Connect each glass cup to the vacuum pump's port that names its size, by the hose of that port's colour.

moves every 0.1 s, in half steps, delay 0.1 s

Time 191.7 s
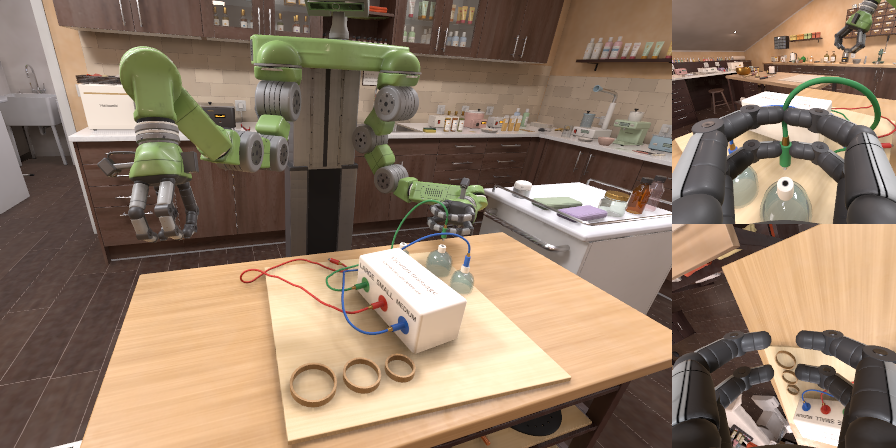C524 R439562366514592463496538592021t519482630i518518630m482518631r482482631e444545453 L572580437443498418418505557000t518506630i518493633m482492630r482513629e556585546

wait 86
L501500501 B499500500
L504500499 B498499500
L504498496 B497499500
L504498496 B496499500
L506498494 B494498501
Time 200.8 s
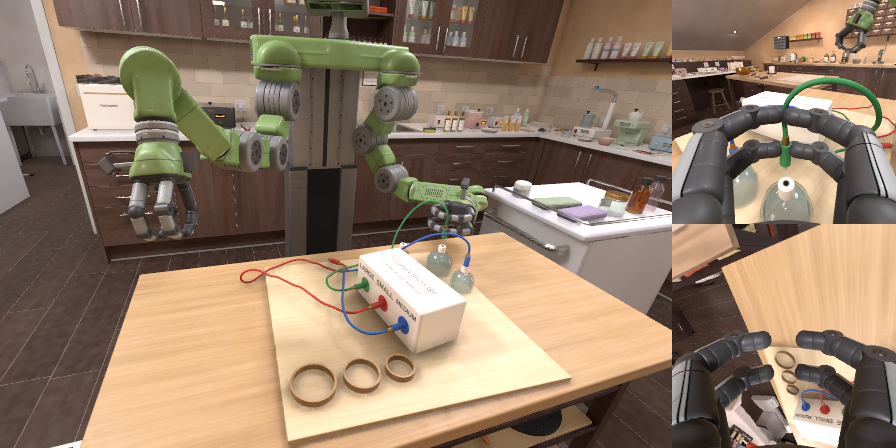C524 R438562367514592463496538592021t519482630i518518630m482518631r482482631e444545454 L572580437443498418418505557000t518506630i518493633m482492630r482513629e556585546

L509498492 B493498501
L509498489 B493498501
L509498486 B492497501
L510500485 B491497501
L512500483 B489497501
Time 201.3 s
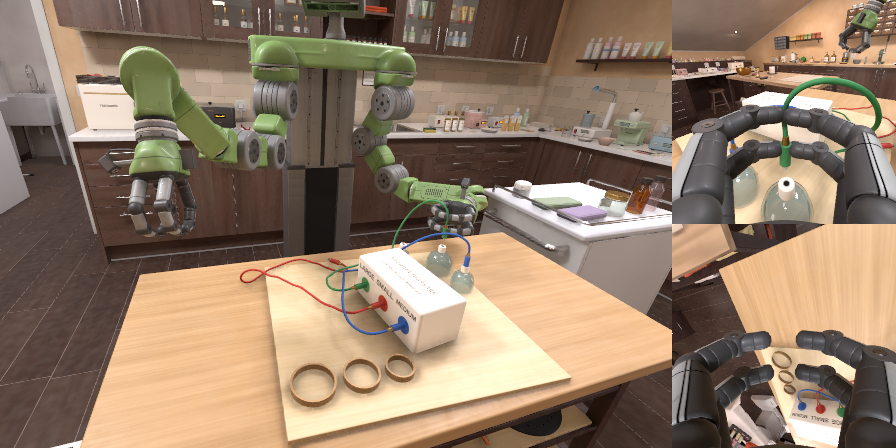C524 R436562370514592463495538592021t519482630i518518630m482518631r482482631e442545458 L572580437443498418418505557000t518506630i518493633m482492630r482513629e557585546

L512498483 B489497501
L514498483 B488496501
L515498480500502500500 B487496501
L515500478 B486495501
L515498478 B486495501
